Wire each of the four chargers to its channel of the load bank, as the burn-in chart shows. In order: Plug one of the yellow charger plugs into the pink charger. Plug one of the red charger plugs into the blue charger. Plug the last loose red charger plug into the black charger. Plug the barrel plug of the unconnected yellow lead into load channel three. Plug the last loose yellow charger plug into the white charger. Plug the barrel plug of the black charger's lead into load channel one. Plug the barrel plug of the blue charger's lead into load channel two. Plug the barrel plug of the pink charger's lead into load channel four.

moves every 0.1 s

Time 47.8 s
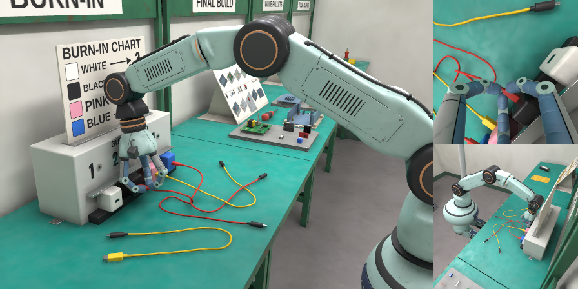C521 R463610450518597486411522539011t500483632i512502635m489501635e526520424

R501499499
Rt500506497i486496491
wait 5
R501499499t500505497i488496492m512497492
Rt500500499i496501495m504501495
Rt500495501i504506497m495506497
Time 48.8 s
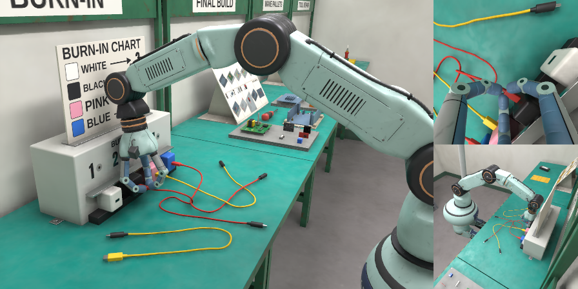C521 R463610450518597486411522539011t500485632i512503635m488503635e526519424

R501499499t500493502i507508498m492508498
R502495499t500492501i508508498m492508498
R505491499i505504500m495506500
R509485497t500499499m498502500
R514479493500499500500
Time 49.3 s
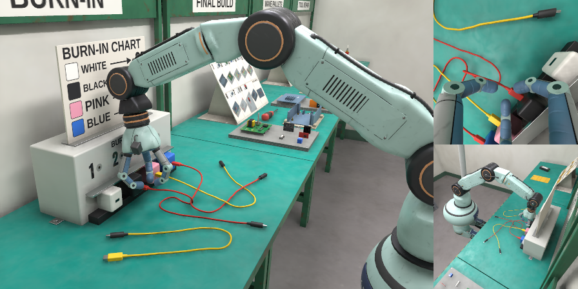C521 R465605449518597486411522539030t500477632i519512632m480512632e529515423

R519478485501496501500m501499500
R519480476502491503500
R502484464503482506500
R483491456504473508500
R473499453504470509500
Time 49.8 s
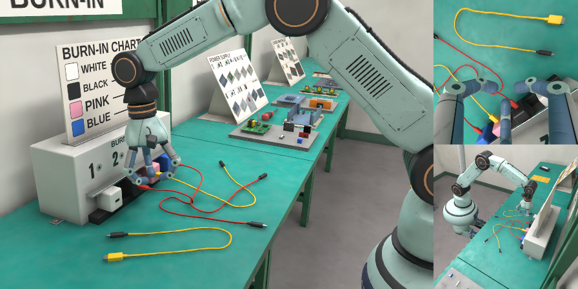C521 R468596433511599495402512515029t500478632i520512632m481511632e537500411

R471504456503471510500
R476510462502474509500
R482516469501479508500
R488520480500486506500
R492521490499493503500
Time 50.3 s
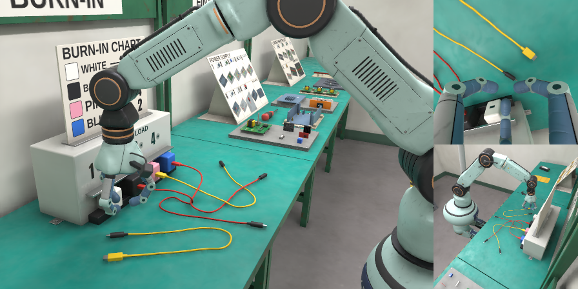C521 R455603415497600501404498472029t500478632i520512632m481511632e534501403

R496517496499497501500
R499511498500499501500
R500505499
R500501500
hold
hold
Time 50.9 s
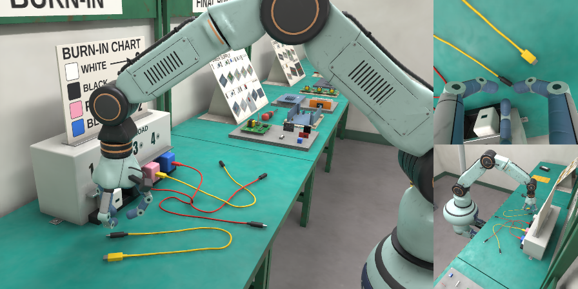C521 R454608414496600501405496469029t500478632i520512632m481511632e532503403

R500500500
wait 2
R501501501500502500500
R502503501499505500500
R503506502499509500500
R505509503499512500500
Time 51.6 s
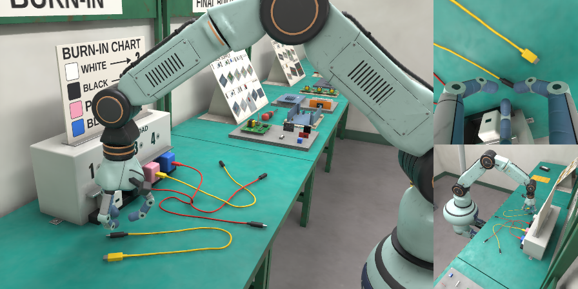C521 R455610414496600500403496477029t500478632i520512632m481511632e532504403

R506511503499514499500
R506512503499515499500
R504514503500511500500
R503516502500507500500
R502515501
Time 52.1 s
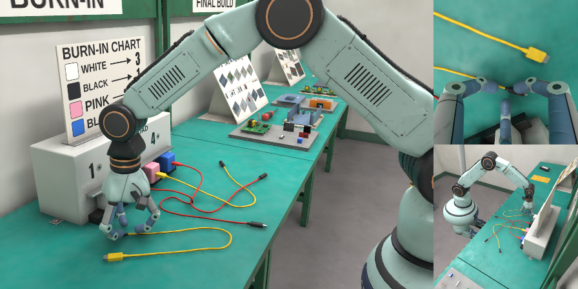C521 R458618416497600500400497499029t500478632i520512632m481511632e531505404

R501512501500501500500
R500508500
R500505500
Rt500499502
R499504500
Rt500499503
hold
Rt500499504
Rt500497502i496497500m504498500
